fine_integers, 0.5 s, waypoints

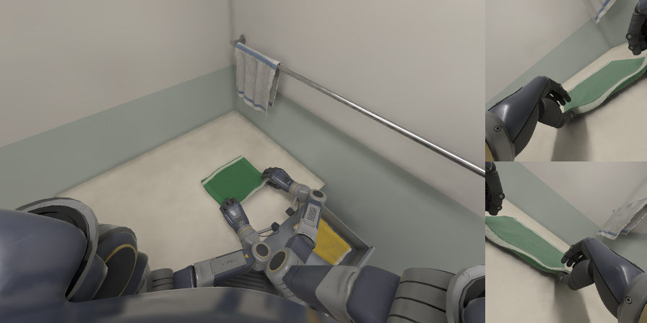R 499 -43 839, 35 54 -77, 45 62 64, 21, tips 14 29 124, 21 64 125, 4 64 125, -12 64 122, -28 65 110. L 348 92 839, 51 39 -77, -58 -50 -64, 20, tips 15 -29 125, 21 -64 125, 4 -64 125, -12 -63 121, -28 -65 109. Base. Head 9 54. Camera 104 11 1527, 58 9 -81, 15 -99 0
49857,-4345,83875,8475,26591,9761,2064,1371,2852,12436,2141,6390,12500,381,6441,12515,-1244,6387,12151,-2796,6538,10958,34799,9165,83921,-22621,10523,-4148,1972,1517,-2917,12454,2078,-6389,12501,370,-6389,12494,-1228,-6335,12126,-2799,-6540,10941,0,0,0,1493,9485

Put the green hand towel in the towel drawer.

48938,-5280,84907,8645,26614,9644,3005,1502,2363,12432,2138,6902,12502,382,6920,12521,-1246,7059,12160,-2795,7232,10959,33763,8281,84988,-22666,10744,-4089,3029,1508,-2338,12419,2092,-6950,12505,368,-7022,12493,-1228,-6985,12129,-2701,-7178,10940,1,-5,-1,1490,9488
